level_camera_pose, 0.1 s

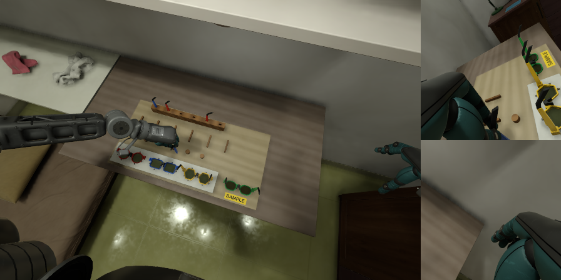R 477 480 99, 0 100 0, 30 0 96, 96, tips 15 -12 123, 21 106 124, 4 106 125, -13 107 122. L -149 652 229, 11 99 2, -99 11 -6, 0, tips 15 -39 124, 16 -55 125, 7 -45 65, -11 -42 57. Base. Head 17 69. Camera 821, 0 93 36, 100 0 0
R619620275500600500530500596096t500500500i500500500m500500500r500500500 L463663307511599502401511494000t500500500i500500500m500500500r500500500 B500500500 E500500

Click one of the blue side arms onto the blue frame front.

L463665298512599499402512517000t501492498i501507497r500500501
